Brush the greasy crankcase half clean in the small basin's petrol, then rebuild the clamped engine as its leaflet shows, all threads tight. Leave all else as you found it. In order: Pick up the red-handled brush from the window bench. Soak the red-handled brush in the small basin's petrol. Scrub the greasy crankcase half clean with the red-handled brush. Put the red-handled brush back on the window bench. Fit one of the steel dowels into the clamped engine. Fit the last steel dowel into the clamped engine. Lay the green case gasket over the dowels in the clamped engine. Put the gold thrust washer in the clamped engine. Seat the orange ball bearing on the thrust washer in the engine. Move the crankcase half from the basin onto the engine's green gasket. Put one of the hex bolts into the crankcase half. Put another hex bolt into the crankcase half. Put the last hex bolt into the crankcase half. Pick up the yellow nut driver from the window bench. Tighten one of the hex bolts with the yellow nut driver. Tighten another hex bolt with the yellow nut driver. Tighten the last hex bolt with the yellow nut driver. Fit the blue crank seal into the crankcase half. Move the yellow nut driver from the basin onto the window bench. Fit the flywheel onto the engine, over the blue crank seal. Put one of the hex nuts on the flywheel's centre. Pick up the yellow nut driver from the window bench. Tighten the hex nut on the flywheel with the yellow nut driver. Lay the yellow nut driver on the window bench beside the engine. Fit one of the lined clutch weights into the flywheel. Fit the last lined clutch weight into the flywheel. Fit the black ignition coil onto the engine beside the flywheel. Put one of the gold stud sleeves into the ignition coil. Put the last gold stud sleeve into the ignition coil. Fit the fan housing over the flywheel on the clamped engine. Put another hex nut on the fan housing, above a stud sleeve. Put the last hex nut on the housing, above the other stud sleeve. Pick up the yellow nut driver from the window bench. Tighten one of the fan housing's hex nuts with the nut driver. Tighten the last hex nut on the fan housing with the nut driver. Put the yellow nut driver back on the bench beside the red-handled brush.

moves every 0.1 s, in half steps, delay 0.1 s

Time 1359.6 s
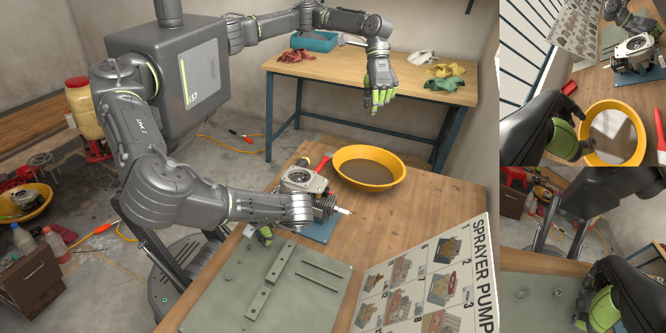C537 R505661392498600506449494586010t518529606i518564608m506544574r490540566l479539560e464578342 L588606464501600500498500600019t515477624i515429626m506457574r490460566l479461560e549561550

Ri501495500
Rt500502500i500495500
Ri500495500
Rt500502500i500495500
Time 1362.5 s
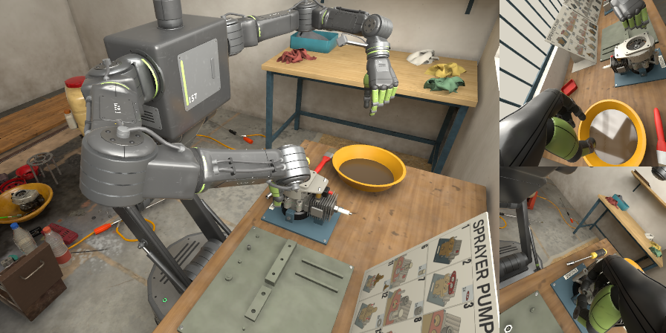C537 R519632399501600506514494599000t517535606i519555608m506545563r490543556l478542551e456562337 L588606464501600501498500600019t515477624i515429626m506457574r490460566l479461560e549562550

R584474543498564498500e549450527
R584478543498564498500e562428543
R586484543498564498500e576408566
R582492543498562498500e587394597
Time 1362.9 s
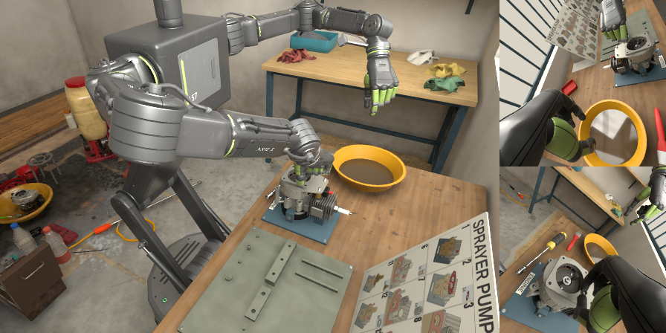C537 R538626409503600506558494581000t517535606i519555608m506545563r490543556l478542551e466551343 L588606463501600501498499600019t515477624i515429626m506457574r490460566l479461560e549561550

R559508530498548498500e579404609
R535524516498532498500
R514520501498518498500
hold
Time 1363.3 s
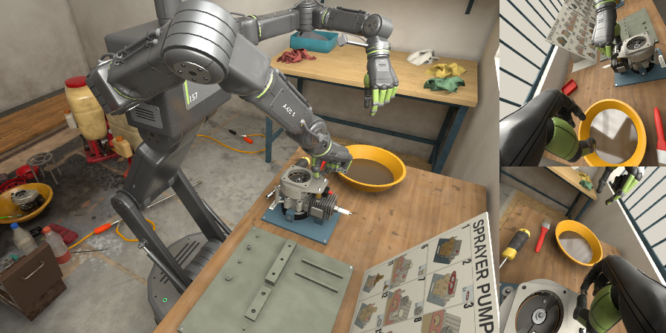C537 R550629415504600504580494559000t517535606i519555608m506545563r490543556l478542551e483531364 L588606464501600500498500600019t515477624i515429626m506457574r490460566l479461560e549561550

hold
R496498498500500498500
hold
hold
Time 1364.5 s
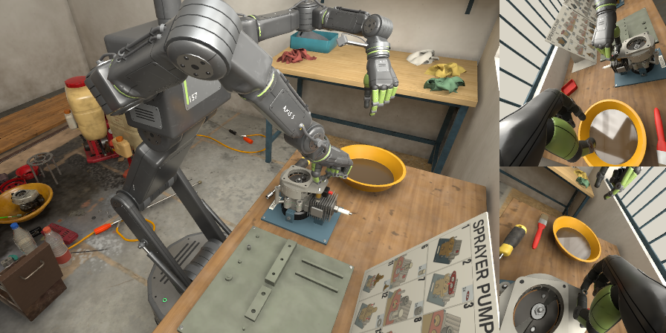C537 R550631413505600505581493558000t517535605i519555608m506545563r490543556l478542551e484530367 L588606463501600500498500600019t515477624i515429626m506457574r490460566l479461560e549561550

hold
R496496500502500496500
R496496498505500494500
hold
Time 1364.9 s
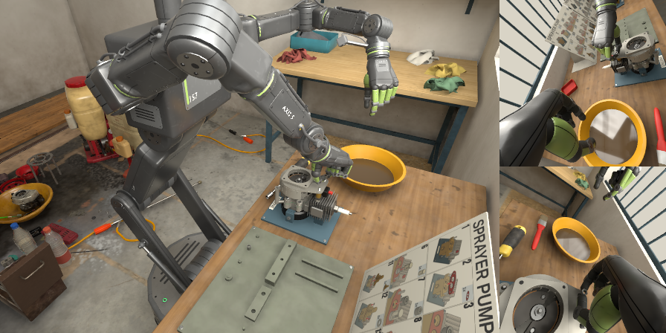C537 R550631413507600506581491558000t517535605i519555608m506545563r490543556l478542551e484530367 L588606464501600500498500600019t515477624i515429626m506457574r490460566l479461560e549561550

hold
hold
Rt501503499i501495497
hold
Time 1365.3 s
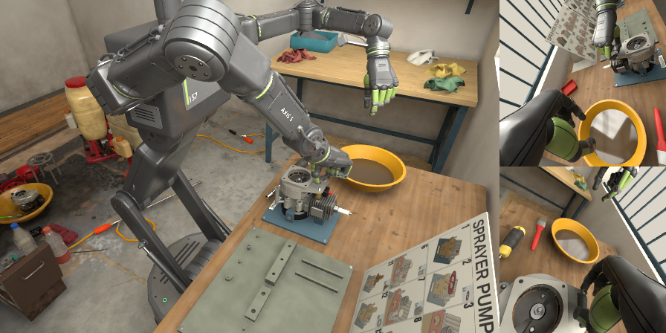C537 R550631413508599506581490558000t517535605i519555608m506545563r490543556l478542551e483531366 L588606464501600500498500600019t515477624i515429626m506457574r490460566l479461560e549561550

R496500500
R496502500
R496502500
hold
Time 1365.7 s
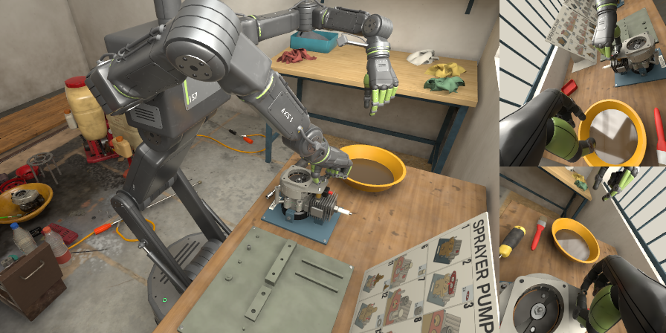C537 R550631413508599506581490558000t518535606i519555607m506545563r490543556l478542551e484531366 L588606464501600500498500600019t515477624i515429626m506457574r490460566l479461560e549561550

R496500500
R496500502
R496500502
R496500500
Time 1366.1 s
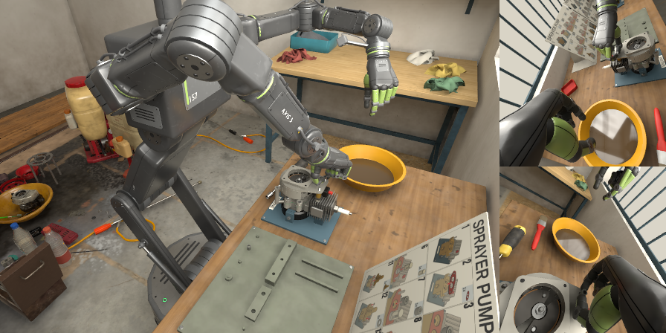C537 R550632413508599506581490558000t518535606i519555607m506545563r490543556l478542551e484531367 L588606464501600500498500600019t515477624i515429626m506457574r490460566l479461560e549561550

hold
R496500500
hold
R498500500
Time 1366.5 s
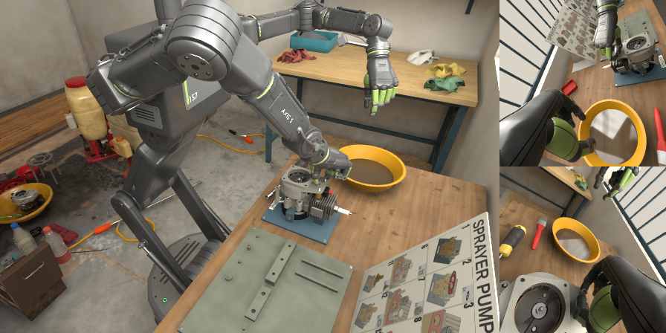C537 R549632413508599506581490558000t518535606i519555607m506545563r490543556l478542551e484531367 L588606464501600500498500600019t515477624i515429626m506457574r490460566l479461560e549561550

hold
R496500500
hold
hold
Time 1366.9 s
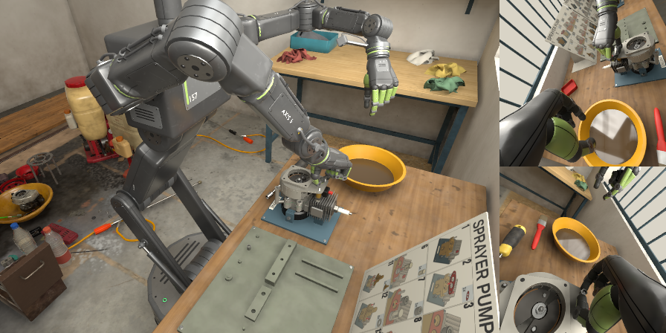C537 R550632413508599506581490558000t518535606i519555607m506545563r490543556l478542551e484531367 L588606464501600500498500600019t515477624i515429626m506457574r490460566l479461560e549561550

Rt501503499i501497498
Rt500501500i500499500
Rt500499500i500501500
Rt500496501i499503500
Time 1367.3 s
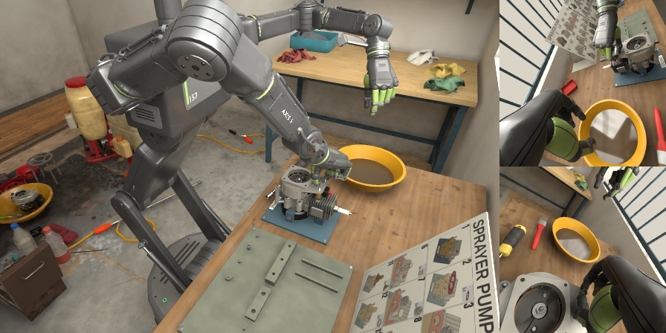C537 R550632413508599506581490558001t518535606i519556608m506545563r490543556l478542551e484531367 L588606464501600500498500600019t515477624i515429626m506457574r490460566l479461560e549561550

Rt500494501i499504499
hold
Rt500496500i500502500
hold
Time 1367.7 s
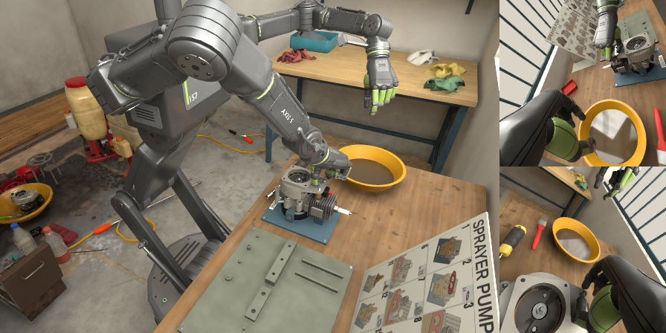C537 R549632413508600506581490558007t518530605i518560607m506545563r490543556l478542551e484531367 L588606464501600500498500600019t515477624i515429626m506457574r490460566l479461560e549561550

hold
Rt500498501
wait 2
R498486500
R496472500
R496466500t500502501i499502500m500499504r500499502l500499501
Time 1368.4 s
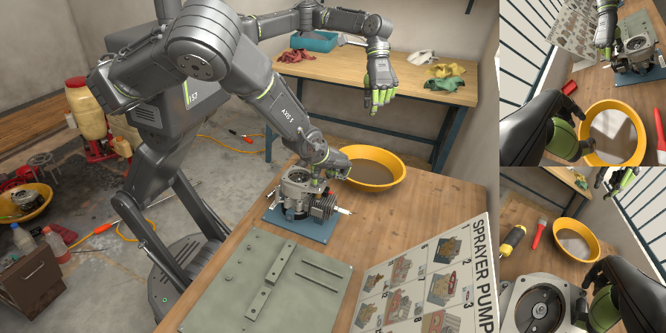C537 R549631413508600506581490558009t518528606i518561607m506545563r490543556l478542551e484531366 L588606464501600500498500600019t515477624i515429626m506457574r490460566l479461560e549561550

R498470500m500500506r500498506l501498505
R498482500t500502500m500500506r500499505l500499503
Rm500500506r500499503l501499505
Rm500500502r500500502
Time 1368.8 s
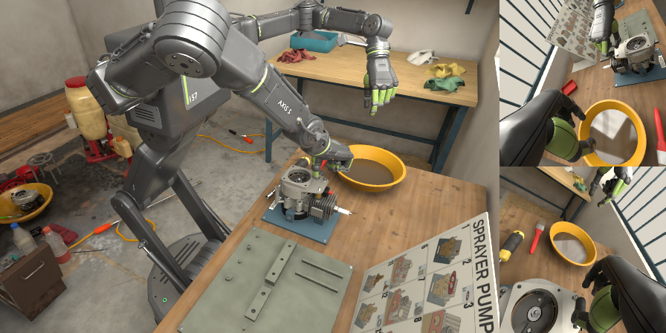C537 R549626413508600506581490558008t518530606i518563607m506544569r490541561l478540555e480529364 L588606464501600500498500600019t515477624i515429626m506457574r490460566l479461560e549561550

Rm500500502r500500502l501499503
R494496497500498498500t500499500i500502500m500500502r500500502l500499502
R475486487500494498500r500500502
R454480475500490500500m500500502r500500502l500500501
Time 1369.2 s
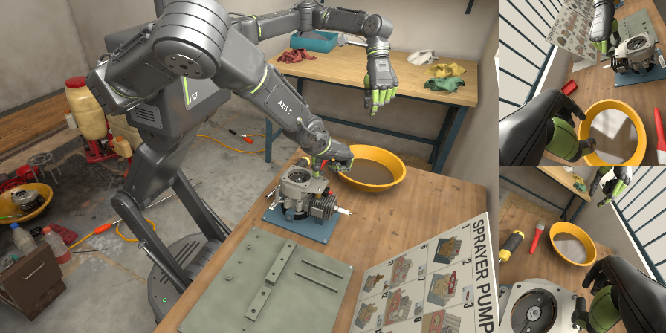C537 R549625413508599506581490558008t518530606i518563607m507544572r490541563l479539558e480529363 L588606464501600500498500600019t515477624i515429626m506457574r490460566l479461560e549561550

R432496461500486502500
R417520451500482502500r500499501
R413532449500480500500r500499501
R413536451500480500500e399602423
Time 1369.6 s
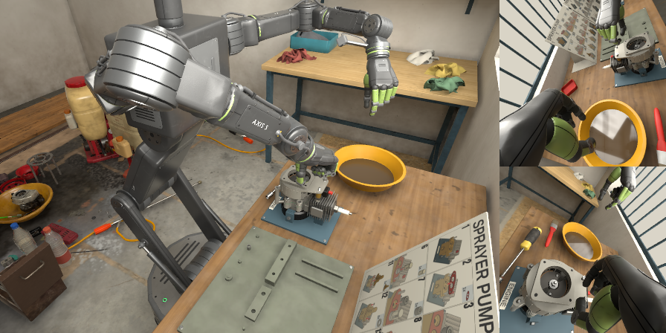C537 R536625405507600506574490566009t518530606i518565608m507544574r490541565l478539559e465537347 L588606463501600500498500600019t515477624i515429626m506457574r490460566l479461560e549561550

R413536451500480502500
R413538449500482502500
R417540451500482502500
R420546454500480502500
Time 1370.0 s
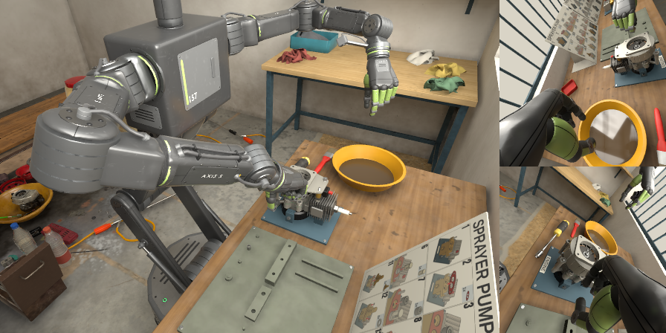C537 R517634393506600507564491576010t518530606i518565608m507544574r490540566l479539559e442556334 L588606463501600500498500600019t515477624i515429626m506457574r490460566l479461560e549561550

R428558458500480502500
R439568466500482500500
R462568478500486500500e488528499
R481558490500490500500
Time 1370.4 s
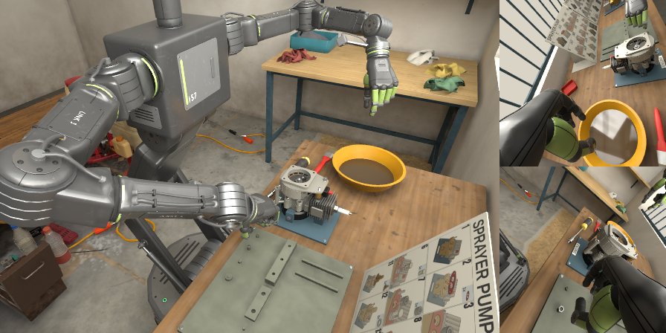C537 R502647383505600507553492584010t518530606i518565608m507544574r490540566l479539559e427567332 L588606463501600500498500600019t515477624i515429626m506457574r490460566l479461560e549561550

R494532497
R500508502
R500498502
hold
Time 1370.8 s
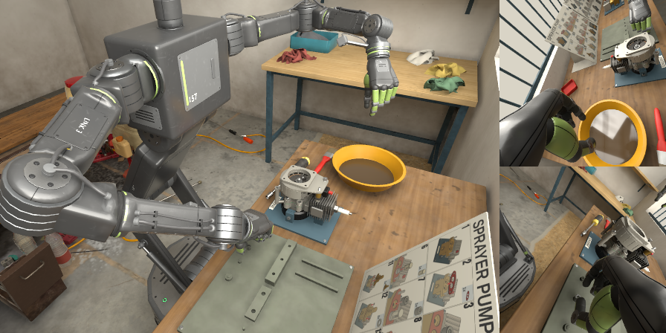C537 R500655382505600507549492587010t518530606i518565608m507544574r490540566l479539559e429570332 L588606463501600501498499600019t515477624i515429626m506457574r490460566l479461560e549562550

R498500500
R500512496498500500500
R503522494
R500524498
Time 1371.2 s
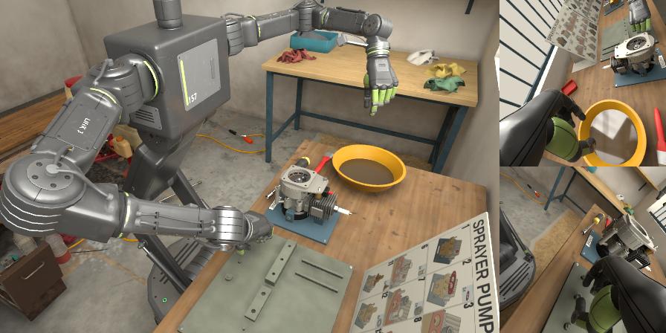C537 R500657381505600506549493587010t518530606i518565608m507544574r490540566l479539559e429570332 L588606463501600500498500600019t515477624i515429626m506457574r490460566l479461560e549562550

R498520500
R498512500
hold
Rt500498501
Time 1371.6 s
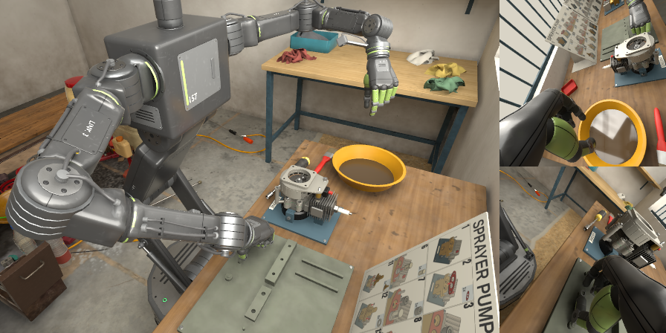C537 R501661381505600506549493587008t517531606i518565608m507544574r490540566l479539559e431572332 L588606464501600500498500600019t515477624i515429626m506457574r490460566l479461560e549562550

Rt500497501
hold
R494504497t500496501
R494506497
hold
Rt500496502
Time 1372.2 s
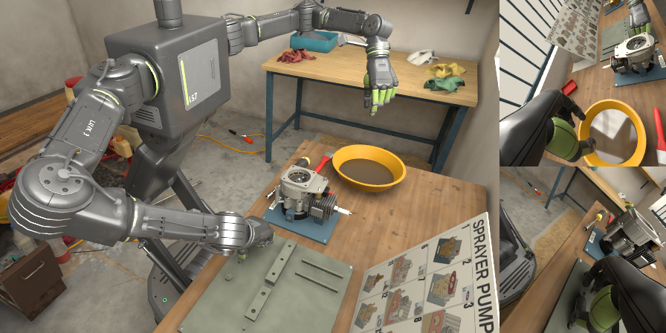C537 R501661381505600505549493587008t517531605i518565608m507544574r490540566l479539559e431572332 L588606464501600500498500600019t515477624i515429626m506457574r490460566l479461560e549562550

hold
Rt501495502
Rt500501501i500495500
R492506497t500502500
Rt500503500i501495500
Rt500502500i500495500
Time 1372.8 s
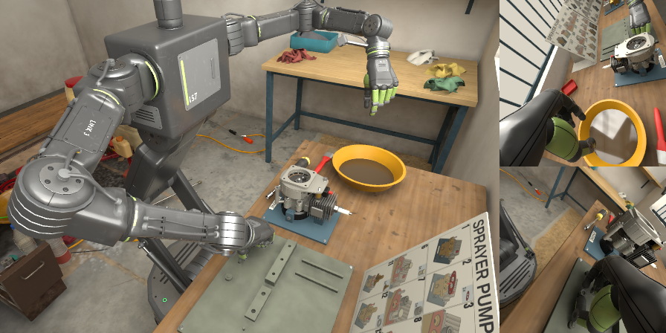C537 R501661381504600505549494587005t517533606i518561608m507544574r490540566l479539559e431572332 L588606464501600500498500600019t515477624i515429626m506457574r490460566l479461560e549562550

Ri500495500
Rt501497501i501495500
Rt501499500i500499499
Rt501502499i501498498m500500497r500500498l500500498
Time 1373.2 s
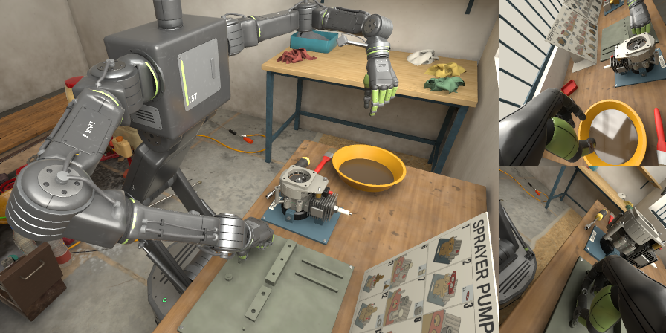C537 R500661381505600506549493587001t517535606i518557608m507544574r490540566l479539559e431573332 L588606463501600500498500600019t515477624i515429626m506457574r490460566l479461560e549562550

Rt501503498r500500497l501500497
Rt501504498i501496498m500500497r500500497
Rm500500497r500500497l501501497
Rt500503500m500500497r500500497
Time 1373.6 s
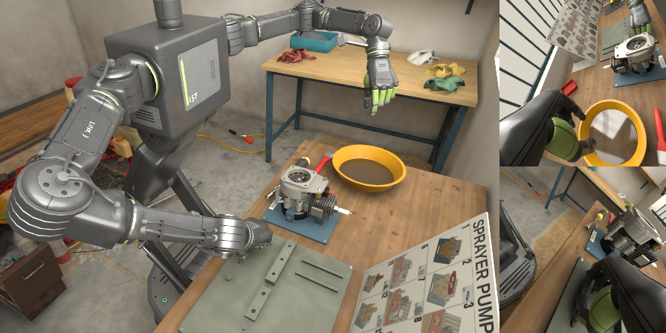C537 R500662381505600506549493587000t517536605i519557607m507544571r490540563l479539557e431573332 L588606463501600500498500600019t515477624i515429626m506457574r490460566l479461560e549562550

Rm500500497r500500497l500500498
R498496500t501500500i500498499m500500497r500500497l500500498
R498490500t501500500r500501499
R498482500r499502500l500501500
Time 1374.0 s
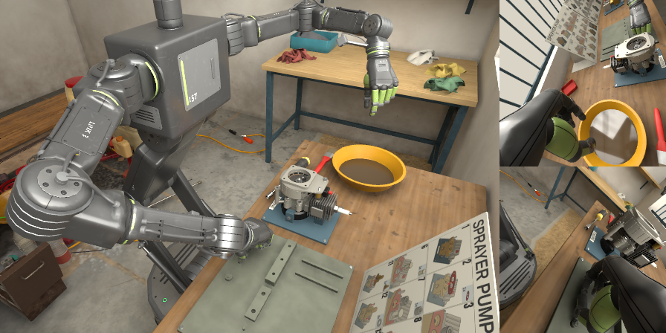C537 R500661381505600506550493587000t517536605i519557607m507544567r490540559l479540554e431573332 L588606463501600500498500600019t515477624i515429626m506457574r490460566l479461560e549562550

R498474500i500498500m500500501
R498472500
R498482502
hold
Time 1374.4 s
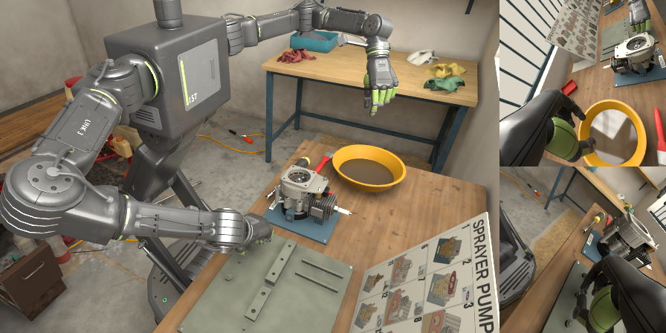C537 R500657380505600506549493587001t518535606i519557608m507544567r490541559l478541554e429571332 L588606463501600501498500600019t515477624i515429626m506457574r490460566l479461560e549562550

R500498500t500502500i501497499m500500501r500500501l501499501
hold
hold
hold
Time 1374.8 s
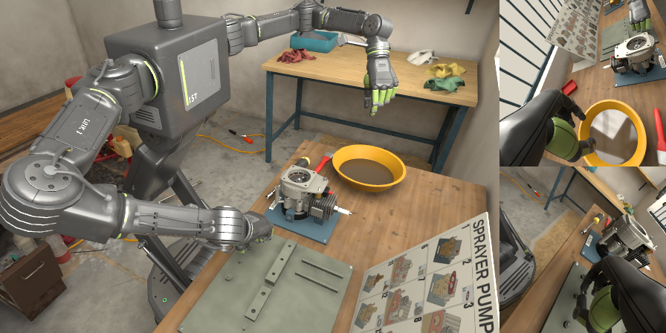C537 R500656381505600506549493587000t518535606i519556608m507544568r490541560l479540555e428571332 L588606463501600501498500600019t515477624i515429626m506457574r490460566l479461560e549562550

hold
R500498502
hold
hold
hold
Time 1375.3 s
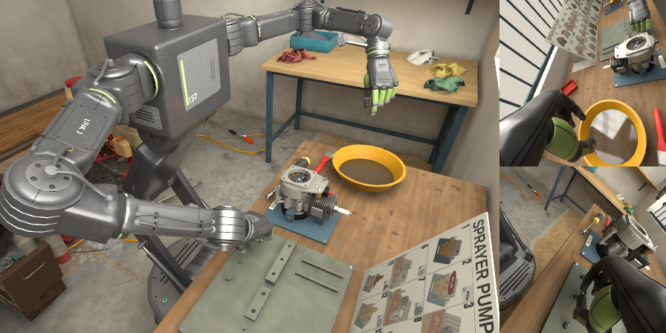C537 R500656381505600506549492587000t518535606i519556608m507544568r490541561l479540555e429571332 L588606463501600501498500600019t515477624i515429626m506457574r490460566l479461560e549562550

R521480512500514500500
R548462525500526502500
R565450533498532502500e546474503 Le500500500
R573446536498536500500e550470503
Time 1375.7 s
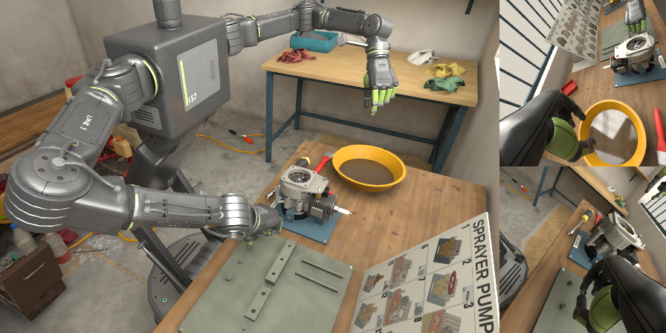C537 R507651384504600506560493580000t518534606i519556608m507544568r490541561l479540555e432568332 L588606463501600501498499600019t515477624i515429626m506457574r490460566l479461560e549562550

R573444536500538498500
R569444533500538500500e555470510
R569446535500538500500e553488511
R573442536500540498500
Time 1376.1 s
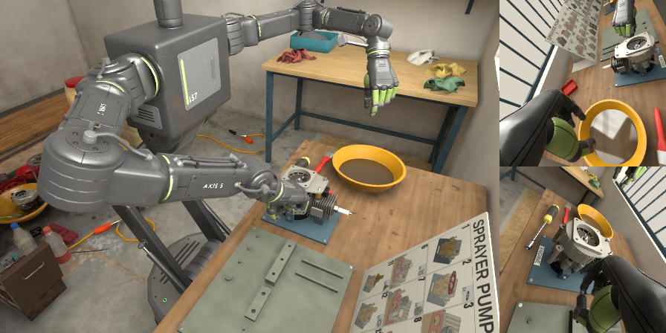C537 R523639392505600504579493561000t518534606i519556608m507544568r490541561l479540555e444561334 L588606463501600501498499600019t515477624i515429626m506457574r490460566l479461560e549561550

R577442536500540498500t500504498
R577444536500540498500i500497498m500500499r500500499l500500499
R563470533500534498500t500505498i500496498m500500498l500501499
R544500525500526498500r500501498l500501498
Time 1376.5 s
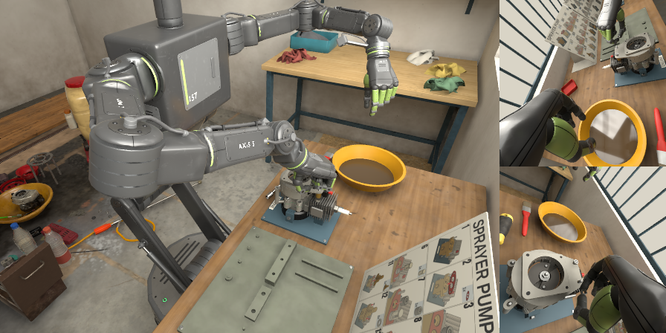C537 R540627401507600503593492536000t517535606i519556608m507544568r490541560l479540554e458560338 L588606464501600501498499600019t515477624i515429626m506457574r490460566l479461560e549561550

R523510512500514498500t501505498m500501498r500501498
Rm500501498r500501498l500501498
Rm500501498r500501498
Rt501504498m500500498
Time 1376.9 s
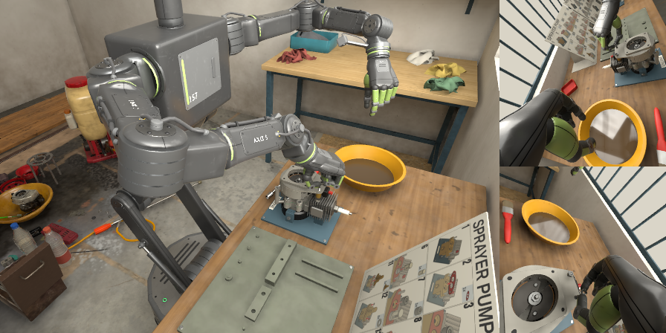C537 R545629403507600503596492527000t517536606i519556608m507545565r490542558l478542552e466563341 L588606464501600500498500600019t515477624i515429626m506457574r490460566l479461560e549561550

hold
hold
hold
R496500498
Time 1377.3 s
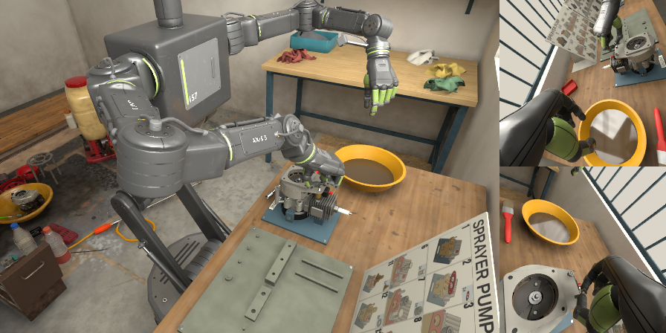C537 R544629403507600503596492528000t518536606i519556608m507545563r490543557l478542552e465563341 L588606464501600500498500600019t515477624i515429626m506457574r490460566l479461560e549561550

hold
hold
hold
R494504499502500498500
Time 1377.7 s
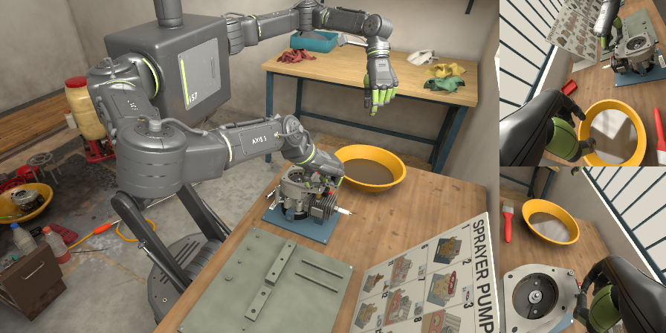C537 R544629403507600503596492528000t518536606i519556608m507545563r490543557l478542552e465563341 L588606464501600500498500600019t515477624i515429626m506457574r490460566l479461560e549561550

R492510499505500494500
hold
R496500500
hold
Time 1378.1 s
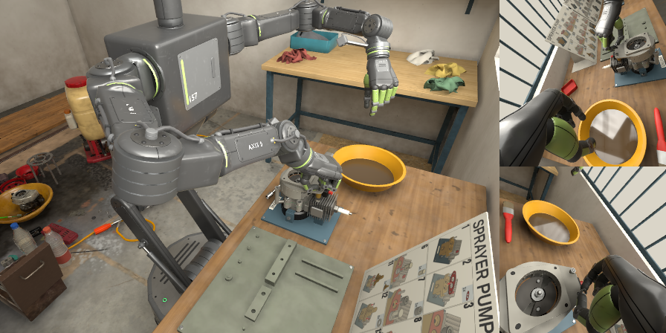C537 R544630403510599505596489527000t518536606i519556608m507545563r490543557l478542552e464565340 L588606464501600500498500600019t515477624i515429626m506457574r490460566l479461560e549561550

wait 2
R498500500
hold
R498500500
hold
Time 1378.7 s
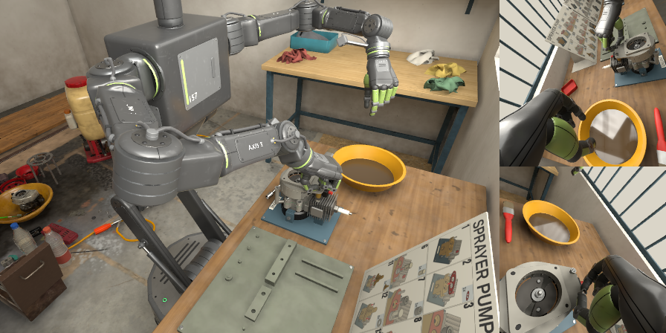C537 R544631403510599505596489527000t518536606i519556608m507545563r490543557l478542552e464565340 L588606464501600500498500600019t515477624i515429626m506457574r490460566l479461560e549561550

R498498500
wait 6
R498500498t500504498i501495497
R498502500
hold
R496500500
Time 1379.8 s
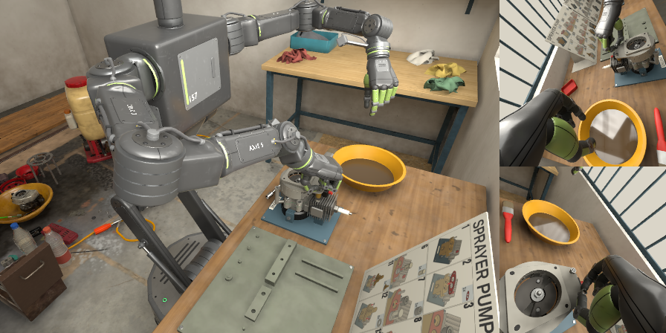C537 R544631403510599505596489527000t518536606i519556608m507545563r490543557l478542552e464566340 L588606464501600500498500600019t515477624i515429626m506457574r490460566l479461560e549561550

hold
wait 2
R498500500
hold
hold
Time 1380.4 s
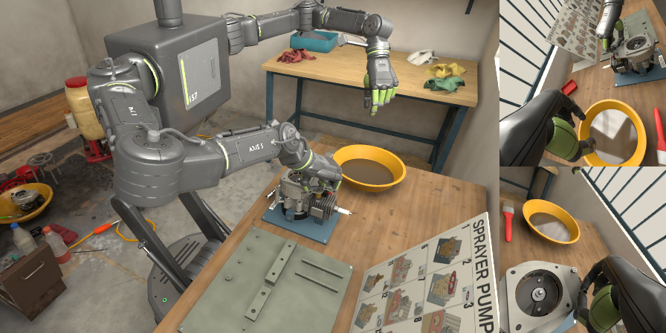C537 R544632403510599505596489527000t517535606i519556608m507545563r490543557l478542552e464566340 L588606464501600500498500600019t515477624i515429626m506457574r490460566l479461560e549561550

hold
Rt500502499i500498499
Rt500499500i500499500
Rt500498500i500502500
Rt500496501i499504500
Rt500496500i499505499
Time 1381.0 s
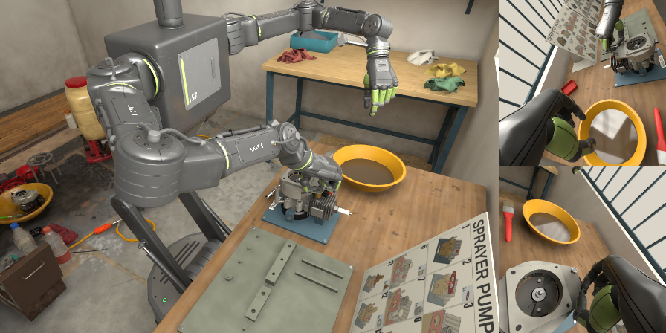C537 R544632403510599505596489527003t517534606i518557608m507545563r490543557l478542552e464566340 L588606464501600500498500600019t515477624i515429626m506457574r490460566l479461560e549561550

hold
Rt500498500
hold
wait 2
R496486498
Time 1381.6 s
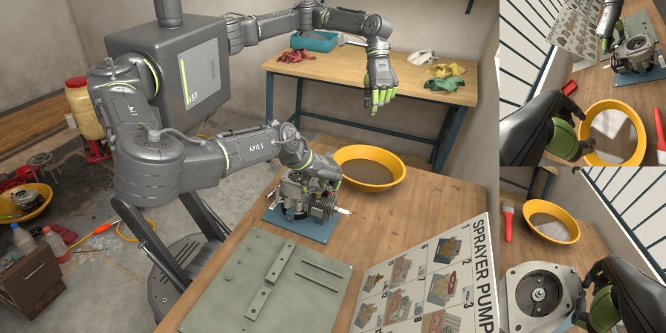C537 R544632403510599505596489527008t517530606i518562607m507545563r490543557l478542552e464566340 L588606464501600500498500600019t515477624i515429626m506457574r490460566l479461560e549561550

R496472498
R498468500t500501500i500501500m500499504r500499502l501498502e496474498
R496472500m500499507r500500504l500499503
R496482500m500499507r500499503l500498505
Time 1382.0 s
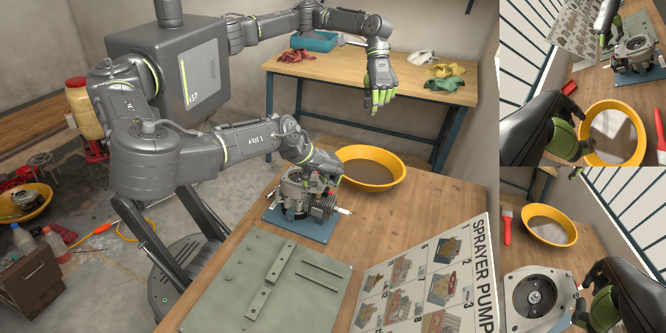C537 R544627403510599505596489527008t517530606i518562607m507544566r490542558l478541553e463563340 L588606464501600501498500600019t515477624i515429626m506457574r490460566l479461560e549561550

R498492500m500500506r500497504l500499503
Rr500498504l500500503
Rm499500503r500499503l501500502
Ri500500501
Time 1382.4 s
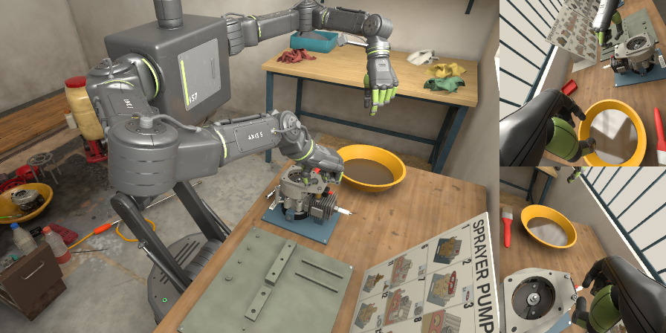C537 R544625403510599505596489527007t517531606i518563607m507544573r490540563l478540557e463561340 L588606464501600500498500600019t515477624i515429626m506457574r490460566l479461560e549561550

Rt501497505i499504506m500500505r500501501
Rt501486514i499517515m499504521r500501501l500499501
Rt501474518i501531516m498525542r500501502
Rt498465511i503534508m499549544r500500501l500500501
Rt498472502i505520501m500556525
